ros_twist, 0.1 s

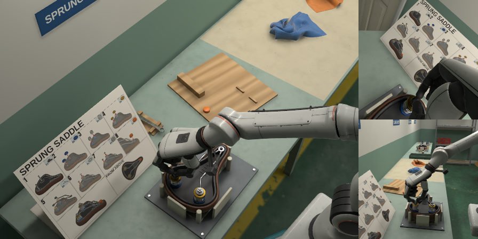R 522 245 118, 3 2 -100, 88 47 3, 0, tips 25 51 154, 26 80 157, 9 63 106, -14 58 94, -30 56 85. Base. Camera 9 748 1256, 44 -45 -77, -72 -70 -1

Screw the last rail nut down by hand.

twist: {linear: {x: 0.000, y: 0.000, z: 0.000}, angular: {x: 0.00, y: 0.00, z: 0.00}}
gripper: {position: 0.006}
thumb: {thumb_x: -0.011, thumb_y: -0.002, thumb_z: -0.001}
index: {index_x: 0.000, index_y: 0.000, index_z: 0.000}
middle: {middle_x: 0.000, middle_y: 0.000, middle_z: 0.000}
ring: {ring_x: 0.000, ring_y: 0.000, ring_z: 0.000}
little: {little_x: 0.000, little_y: 0.000, little_z: 0.000}
cmd_vel: {linear: {x: 0.000, y: 0.000}, angular: {z: 0.00}}
